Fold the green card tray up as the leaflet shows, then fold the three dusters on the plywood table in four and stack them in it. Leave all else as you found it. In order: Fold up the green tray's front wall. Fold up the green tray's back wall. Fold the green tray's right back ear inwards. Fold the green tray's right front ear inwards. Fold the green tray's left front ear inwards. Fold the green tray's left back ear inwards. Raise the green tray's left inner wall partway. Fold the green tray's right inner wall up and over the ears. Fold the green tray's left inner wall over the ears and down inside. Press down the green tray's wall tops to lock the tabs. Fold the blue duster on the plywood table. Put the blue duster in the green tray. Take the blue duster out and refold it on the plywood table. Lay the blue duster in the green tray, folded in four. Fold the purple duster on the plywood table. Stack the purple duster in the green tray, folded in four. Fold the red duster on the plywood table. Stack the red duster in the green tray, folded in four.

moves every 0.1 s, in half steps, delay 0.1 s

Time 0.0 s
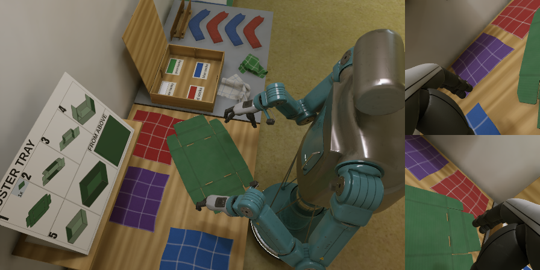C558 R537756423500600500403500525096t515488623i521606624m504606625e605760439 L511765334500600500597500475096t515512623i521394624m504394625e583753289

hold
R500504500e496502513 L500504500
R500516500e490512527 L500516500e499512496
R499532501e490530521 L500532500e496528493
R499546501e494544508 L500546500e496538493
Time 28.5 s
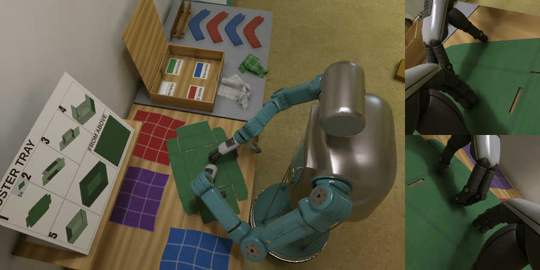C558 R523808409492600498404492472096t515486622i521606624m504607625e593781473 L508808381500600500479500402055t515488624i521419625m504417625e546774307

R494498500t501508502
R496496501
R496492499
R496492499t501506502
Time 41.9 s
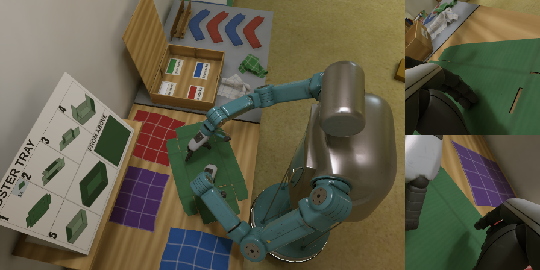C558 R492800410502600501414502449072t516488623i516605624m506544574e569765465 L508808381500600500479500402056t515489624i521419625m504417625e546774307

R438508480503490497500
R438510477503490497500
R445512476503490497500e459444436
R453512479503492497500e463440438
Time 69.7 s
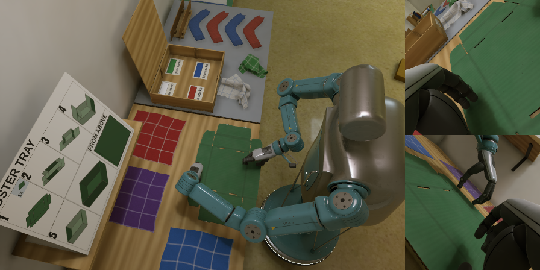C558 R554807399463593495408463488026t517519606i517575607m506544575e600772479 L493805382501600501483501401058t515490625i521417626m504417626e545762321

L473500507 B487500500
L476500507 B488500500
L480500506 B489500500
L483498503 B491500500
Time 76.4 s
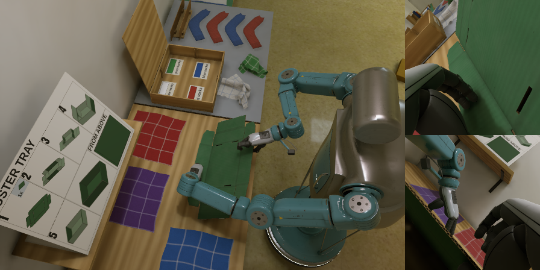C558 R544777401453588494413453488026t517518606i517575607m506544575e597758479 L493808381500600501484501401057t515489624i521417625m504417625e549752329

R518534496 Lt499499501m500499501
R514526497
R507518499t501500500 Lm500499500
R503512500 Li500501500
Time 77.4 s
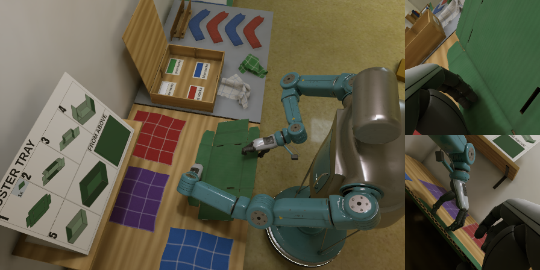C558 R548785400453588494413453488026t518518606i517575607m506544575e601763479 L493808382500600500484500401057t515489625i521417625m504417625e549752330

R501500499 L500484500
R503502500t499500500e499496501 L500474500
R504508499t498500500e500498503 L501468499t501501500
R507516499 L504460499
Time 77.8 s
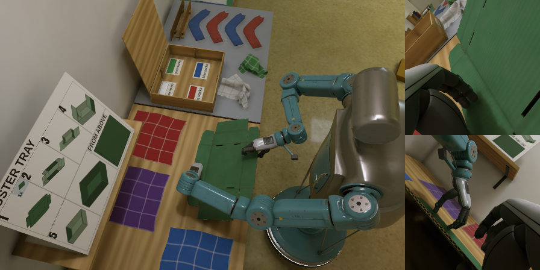C558 R548786400453588494413453488026t518518606i517575607m506544575e601763479 L493805382500600501484501401056t514489625i521417625m504417625e549752329

R511524497 L510456499
R514532497 L525460497
R514540497 L542466494
R514544497 L559478491
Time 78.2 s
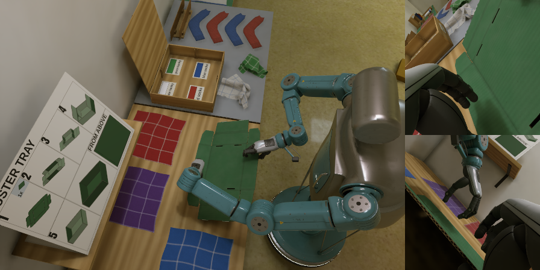C558 R550790400453588494413453488026t516518606i517575607m506544575e603765479 L496796381500600501484501401057t515489625i521417625m504417625e549753324

R513544499e514514500 L572490490
R511544497 L579504489
R508542497 L578514490
R507538499 L568526491
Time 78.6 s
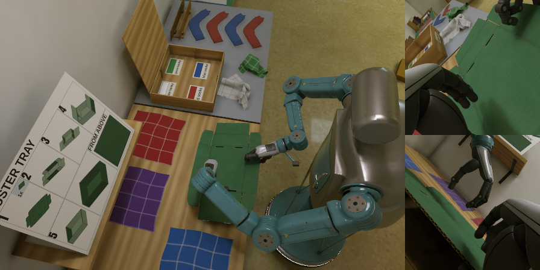C558 R553800399453588494412453488026t516518606i517575607m506544575e606769478 L510793379500600501484500401057t515489625i521417625m504417625e556763312

R506530500 L554534494
R503520500 L537538497
R500512500 L521538501
R500506500 L510534501
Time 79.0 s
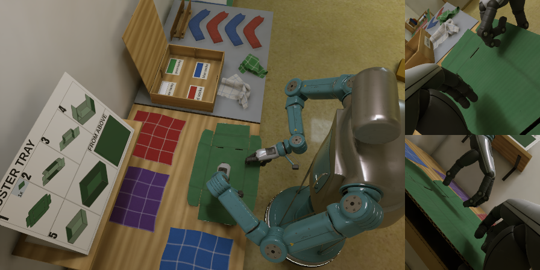C558 R554806399453588494413453488026t516518606i517575607m506544575e609771478 L521799378500600501484501401057t515489625i521417625m504417625e563770306

L504528501
L500522500
L499518499
L499516499
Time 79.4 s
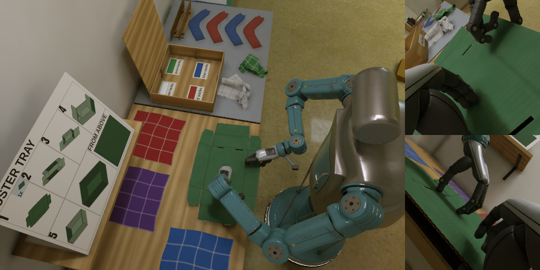C558 R554807399453588494412453488027t516518606i517575607m506544575e609772478 L523806378500600501484501401057t515489625i521417625m504417625e565773306

L499518499i499500500
L499518499
Rt500502499 L499518499
L499516499i499499500
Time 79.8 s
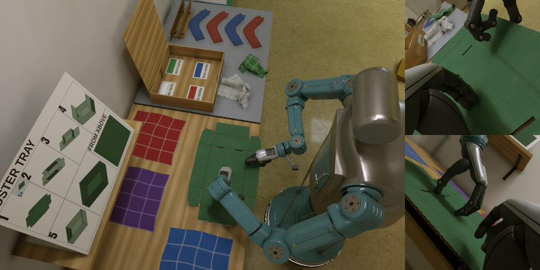C558 R554807399453588494413453488027t516517607i517575607m506544575e609772478 L523807378500600502483502401058t516490625i522418625m504417625e565773306

Lt499499499m500501500
hold
Lt498499499
Rt501502498 Lt498498500
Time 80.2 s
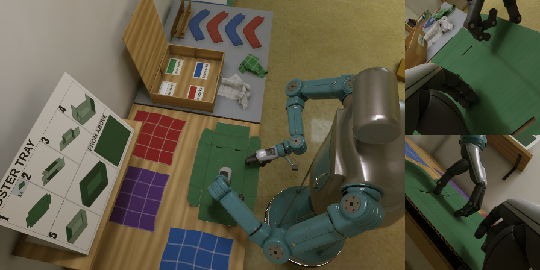C558 R554807399453588494413453488027t516518607i517575607m506544575e609772478 L523808378500600502483502401058t516490624i522418625m504417625e565773306

Rt501503498 L499516499i498498501m500500501
L499518499
Rt500502498 L499522499496500501500
L499522499493500501500
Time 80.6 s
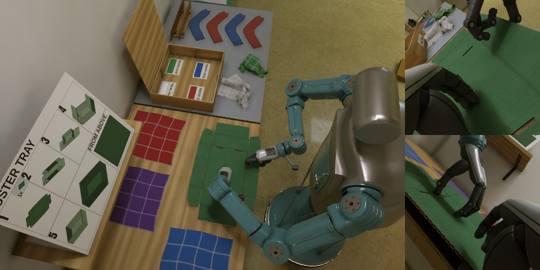C558 R554807399453588494413453488026t517519607i517575607m506544575e609772478 L523808378500600502483502401057t515490624i521418626m504417625e565773306

L499524499i499497500
Rt501501498 Lt499498501
hold
hold
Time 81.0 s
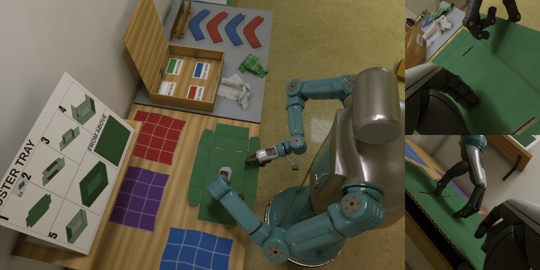C558 R554807399453588494413452488026t517519607i517575607m506544575e609772478 L523808378500600501483501401057t515490624i521418626m504418625e565773306

R497496500500502497500 L499526496t499498500
R494494500 L499528496i500496500
R492492503500504494500
R489488503500506492500
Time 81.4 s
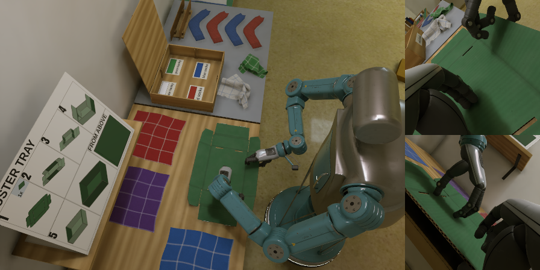C558 R554807399453588494412453489026t517519606i517575607m506544575e609772478 L523808378500600500483500401056t515489625i521418626m504417625e565773306

R489486503501508493500 Lm499499500
R486484503501508493500e480492492
R484486504500508492500 L500528497
R482486504500508492500t499500498 Lt499499500
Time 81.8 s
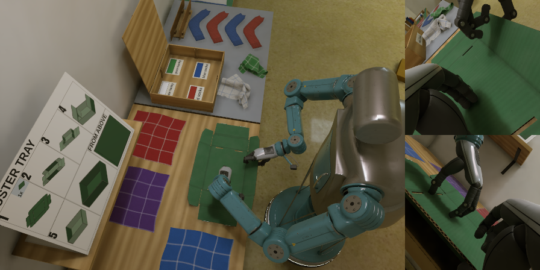C558 R553805400457590496410456493026t518519606i517575607m506544575e607771476 L523808378499600500483500401057t515489624i521417625m504417625e565773306

R480488506501508490500 Li500496500
R479488504501508490500
R479490504500508492500t500500499
R480492506500510492500 Lm500499501
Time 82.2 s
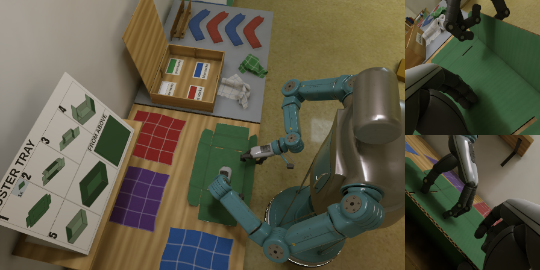C558 R549802401462593499407462498025t517519606i517575607m506544575e603770474 L523808378499600500483500401057t515489624i521417625m504417625e565773306

R479492507500510492500t501499499
R476494507500508492500 Li500496500
R475494506500508492500t501500499
R476496507501508490500t501500499
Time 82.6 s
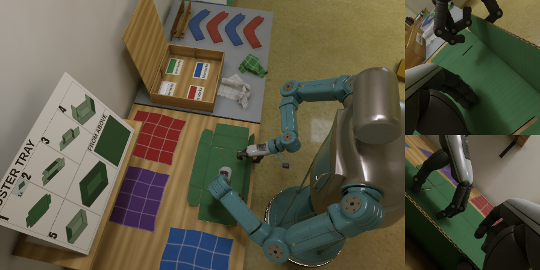C558 R546800402467594500406467504026t518518606i517575607m506544575e601769473 L523808378499600500483500401057t515489624i521417625m504417625e565773307

R476500507501510490500
R476500507500510492500
R476502507500508494500e486490492
R476504507500506494500
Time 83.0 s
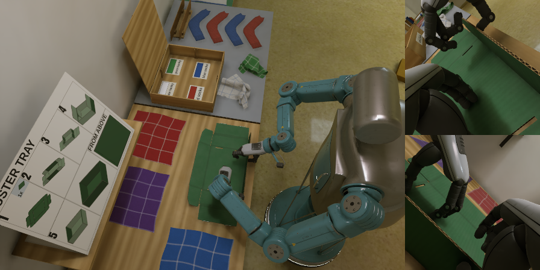C558 R543800403473596502404473510027t518518606i517575607m506544575e599768470 L523808378499600500483500401057t515489624i521417625m504417625e565773306

R477504506
R479504504500502497500
R480506506
R482506504 Lt499500500
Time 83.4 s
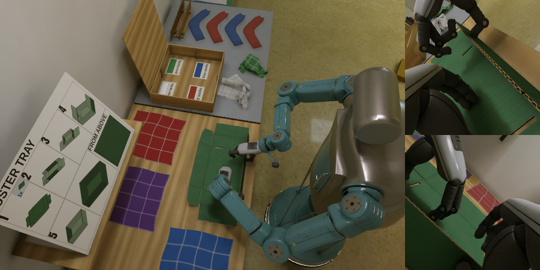C558 R539800404476597503404475512027t519518606i517575607m506544575e597767469 L523808378499600500483500401057t515489624i521417625m504417625e565773306

R484506504t500501499
R487506504
R490506504
hold
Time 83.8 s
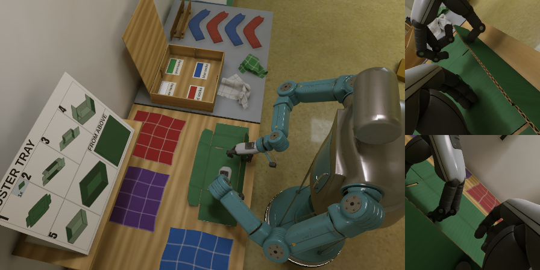C558 R537800404476597503404476512026t519518606i517575607m506544575e596766469 L523808378499600500483500401057t515489624i521417625m504417625e565773306

Lt499500501
Lm500499502
Li500496501
hold
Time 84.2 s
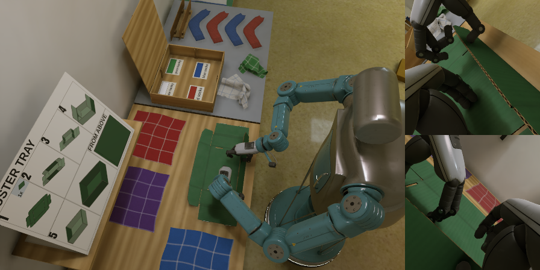C558 R537800404476597503404476512026t519518606i517575607m506544575e596766469 L523808378499600500483500401057t515489625i521416625m504417625e565773307

Rt499501499
Lt498499500i500499500m500497501
hold
R493506504 Li501500500
R490506504
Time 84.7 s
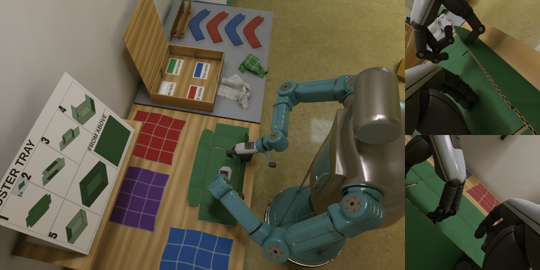C558 R537800404476597503404476512026t519519606i517575607m506544575e596766469 L523808379499600500483500401058t515489625i521415626m504418626e565773307

R490508504 Lt498499499i500501500
R490508504
Li500502499
R493506504 Lm499496501
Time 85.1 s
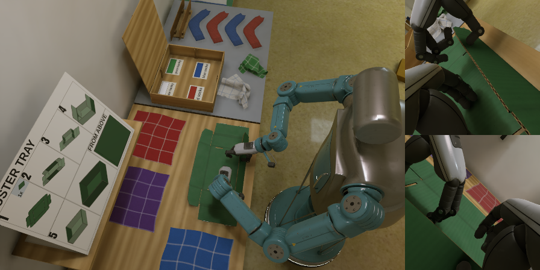C558 R536801404476597503404475512026t519519606i517575607m506544575e596766469 L523808379499600500483500401058t515490625i521415626m504418625e565773306

R497504503 Li500503500
R503500503
R511498500t499500500
R517500500 Li500503500
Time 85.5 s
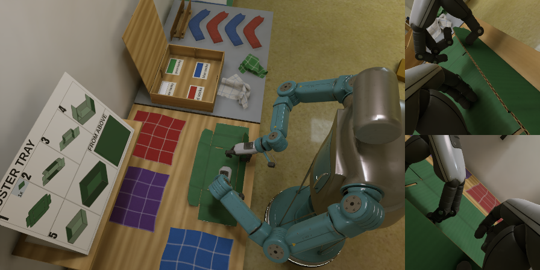C558 R536800404476597502404475512026t519519606i517575607m506544575e596766469 L523808379499600501483500401058t515490624i521416625m504418625e565773306

R521502499
R523504500t499499500
R521504499
R520506497e503502500 Lt498498501m500495502
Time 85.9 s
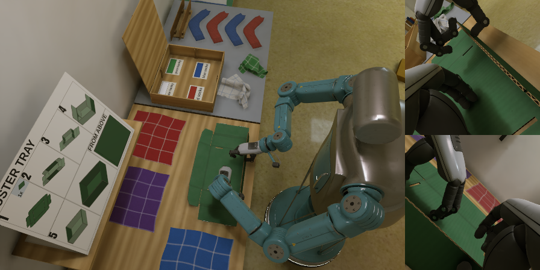C558 R541800403475597503404475512026t518519606i517575607m506544575e598768469 L523808379499600501483500401058t515490624i521416625m504418625e565773306

R518508496e501502499 Li500504501
R517508497t501500500
R513508499
R504504499 Lt498498500
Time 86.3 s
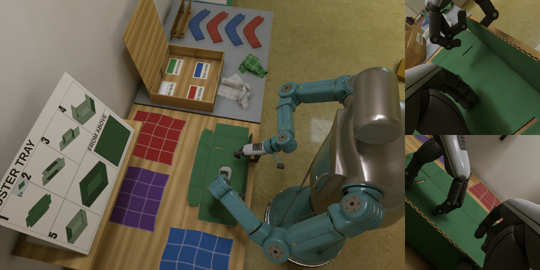C558 R545801403476597503404475513026t518518606i517575607m506544575e599769469 L523808379499600500483500401057t515490625i521417626m504418625e565773306

Li500503500
hold
Lm500494501
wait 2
R503506500 Li500504499
R508508497
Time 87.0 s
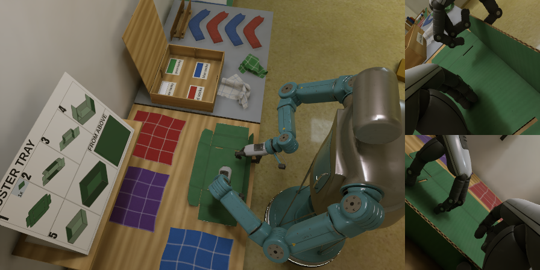C558 R546801402476597503404476512026t518518606i517575607m506544575e599769469 L523808379499600501484500401057t515489625i521417626m504418625e565773306

R511512497t499500500
R511512497t498500500 Lm499494501
R510512499 Li501500500
R507510499 Li500499500
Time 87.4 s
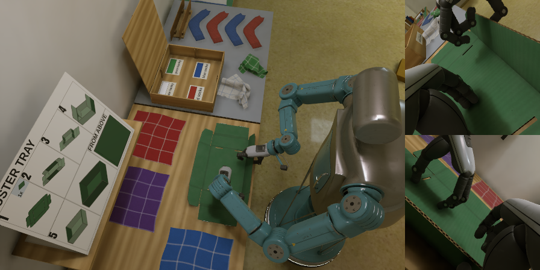C558 R549803402476597503404476512026t518518606i517575607m506544575e600770469 L523808378499600500484500401055t515489625i521420625m504417625e565773306

R503506500
hold
Li500498501
hold
Li500497501
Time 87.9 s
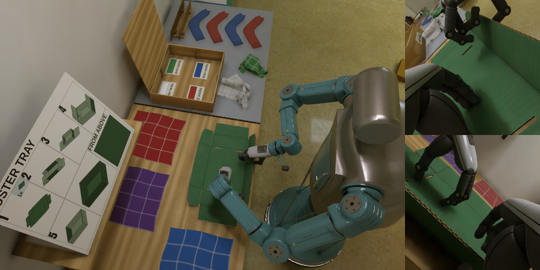C558 R550804402476597503404476512026t517518606i517575607m506544575e601771469 L523808378499600500483500401055t515489625i521420625m504417625e565773306

R496500501 Lt497499499
R489494503 Li500496500
R480490503 Lm500496501
R476488504 Lt498500500i500495501
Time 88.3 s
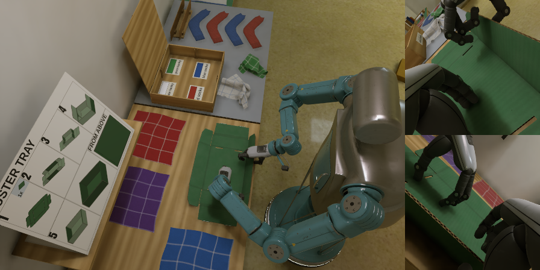C558 R549803402476597503404476512026t517518606i517575607m506544575e601771469 L523808378499600501483501401056t515489624i521419625m504416625e565773306

R472488506
R469490506t501501500
R469494506t501501500e487486501 Li501494500m500497501
R469496506e487486501 Lm500498501
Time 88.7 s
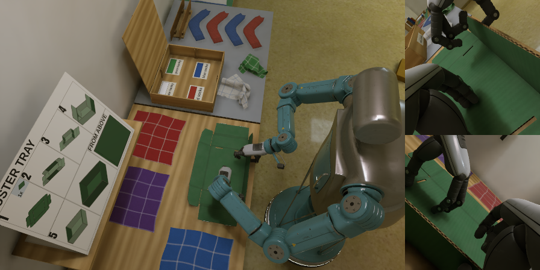C558 R544800403476597503404476512027t517518606i517575607m506544575e599769469 L523808378499600501483501401056t515489624i521420626m504415625e565773306

R466500506t499501500e492490500 Li501493500
R467504504e493494499 Li500493500
R469508506e494494500 Li500493500m500499501
R472510506 Lt497500501i500492500
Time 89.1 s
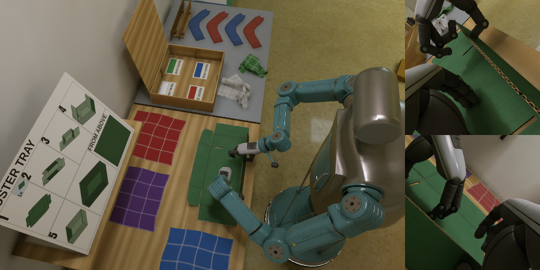C558 R539800404476597503404476512027t517518607i517575607m506544575e597767469 L523808378499600501483501401057t515489624i521419625m504415625e565773306

R473512507t499502499
R475516506 Lt497500501m500499502
R477518506 Li500499500
R479518504t499502499 Li500501500m500499501
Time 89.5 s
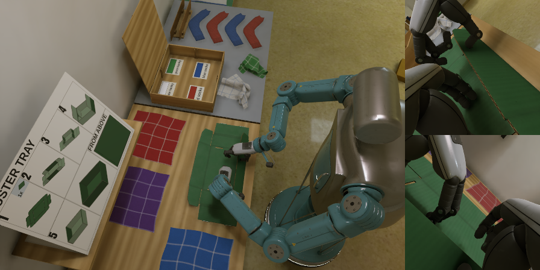C558 R534802405476597503404476512027t517518607i517575607m506544575e596766469 L523808379499600500484500401060t515489625i521412625m504416625e565773307

R480520506t499502499 Li500504500
R480524506 Li500505500
R483528506 Li500505500
R483530506t501501500 Lt498499499i500505500
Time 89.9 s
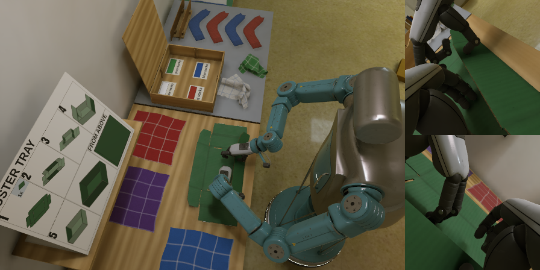C558 R532804405476597502404476512026t515519606i517575607m506544575e596766468 L523808379498600500484500401060t515490625i521413625m503417625e565773307

R484532507t502500500
R486532509 Li500504500m502498501
R486534509t503499501 Lt499498500i500505500
Lt500497500
